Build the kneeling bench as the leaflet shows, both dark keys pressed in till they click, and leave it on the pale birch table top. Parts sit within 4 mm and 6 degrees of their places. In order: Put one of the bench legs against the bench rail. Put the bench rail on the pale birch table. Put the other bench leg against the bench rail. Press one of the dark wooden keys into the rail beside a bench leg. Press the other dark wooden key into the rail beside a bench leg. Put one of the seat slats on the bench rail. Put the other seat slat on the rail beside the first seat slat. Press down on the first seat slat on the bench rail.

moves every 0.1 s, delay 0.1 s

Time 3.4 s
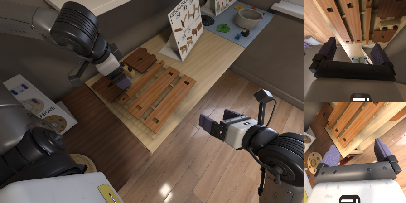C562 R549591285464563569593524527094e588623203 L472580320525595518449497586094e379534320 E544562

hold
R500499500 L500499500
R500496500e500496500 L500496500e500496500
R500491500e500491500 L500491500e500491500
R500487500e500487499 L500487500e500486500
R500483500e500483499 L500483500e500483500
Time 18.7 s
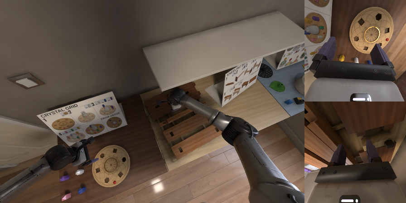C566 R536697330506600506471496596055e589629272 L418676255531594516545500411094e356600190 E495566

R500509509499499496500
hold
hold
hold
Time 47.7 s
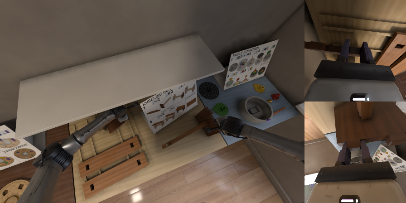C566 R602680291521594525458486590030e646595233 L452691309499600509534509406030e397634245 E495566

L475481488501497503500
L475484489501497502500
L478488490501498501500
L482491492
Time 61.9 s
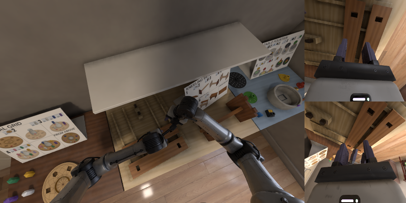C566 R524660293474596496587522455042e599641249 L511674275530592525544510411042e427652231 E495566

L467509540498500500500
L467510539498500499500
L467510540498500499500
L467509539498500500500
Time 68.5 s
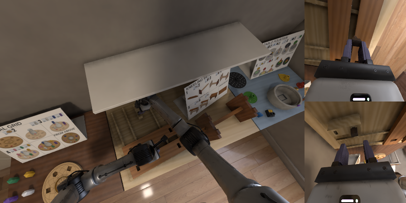C566 R478688319468593484544500410042e546641264 L504681257533593516545500411021e415654217 E495566

hold
hold
R500511501500499500500
R500522501
R500527500
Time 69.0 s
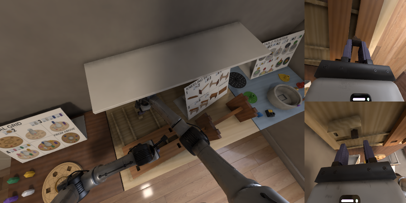C566 R478691319468593484545500411042e546640264 L504681257533593516545500411021e415653217 E495566

R500527500
R500523501
R499516501
R500508500
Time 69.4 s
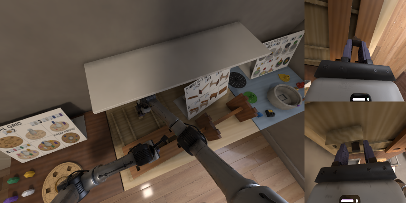C566 R478702319468593484545500411042e543640265 L504681257533593516545500411021e415654217 E495566

R501502500500500499500
hold
hold
R500500500500500500460
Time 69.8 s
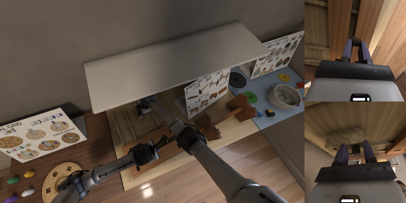C566 R478703319468593484545500411042e542639265 L504681257533593516545500411021e415654217 E495566

R500500500500500500460
R500500500500500500460
hold
R500500500500500500468
hold
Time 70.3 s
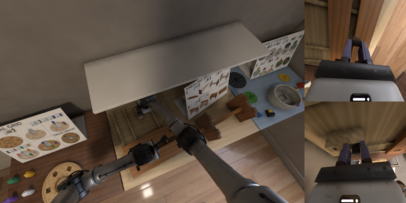C566 R478703319468593484545500411023e542639265 L504681257533593516545500411021e415654217 E495566

R500498500 L499499500
R500488500 L496494498500500501500
R500477500e506504497 L492489495
R501468500e508504497 L490487494
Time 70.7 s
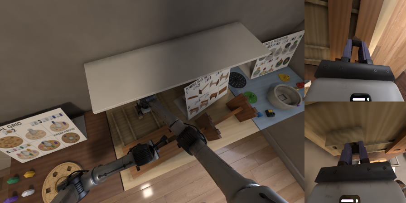C566 R478701319468593484545500411021e543640265 L503680257532593516545500411021e415653217 E495566

R505465498500500501500 L491489495
R523472496501501501500 L496494498
R542483493501501502500 L500498499
R552487490501501503500 L501500499
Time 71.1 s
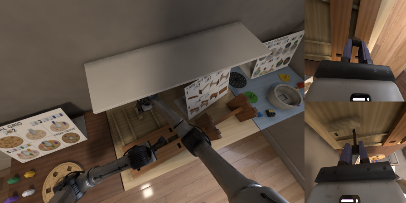C566 R482687318468593485544501410021e550642263 L500676255532593516545500411021e412653217 E495566

R553488490501501503500
R552487491501501503500 L499500501500500501500
R553487491501501502500e543504480
R553487491501501502500e541502480 L501500500
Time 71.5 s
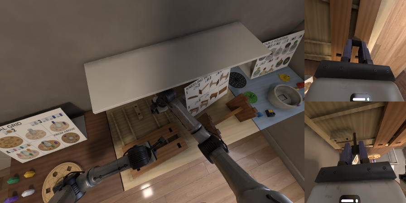C566 R505681314463592488542505409021e571647255 L500675255531594516545500411021e412652217 E495566

R552487492501501502500e541499481
R551486492501502502500
R548487493501501502500
R538490494501501501500
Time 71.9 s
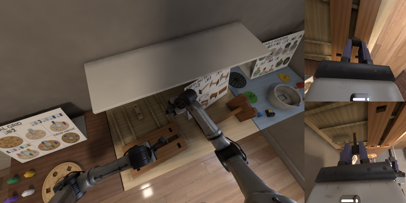C566 R528675310460591491540509409021e589647246 L500675255531594516545500411021e412653217 E495566

R526492496501501501500
R513496498
hold
hold
